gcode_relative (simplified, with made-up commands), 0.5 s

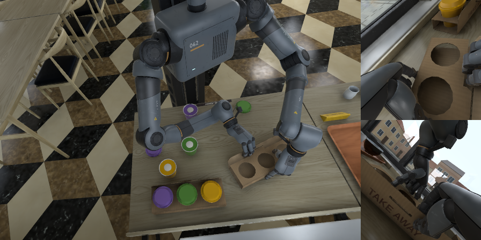R 450 -11 58, 54 -6 -84, 84 4 53, 0, tips 17 35 123, 24 51 123, 6 52 123, -13 48 120. L 545 43 41, -33 11 -94, -62 73 30, 68, tips 17 8 123, 29 -109 122, 6 -44 75, -13 -41 67. Base. Camera 643 -367 881, -52 19 -83, 50 86 -11

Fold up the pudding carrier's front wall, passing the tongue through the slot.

T1 G91 G1 X-6.8 Y0.1 Z-1.7 A0.3 B-1.3 C0.1 S0.0
T1 M100 (thumb) 0.9 1.1 -0.5
T1 M100 (index) -0.1 1.1 0.7
T1 M100 (ring) 0.0 1.7 0.5
T2 G91 G1 X-0.2 Y0.5 Z-0.3 A-0.2 B0.0 C0.0 S64.6
T2 M100 (index) 0.4 3.5 1.6
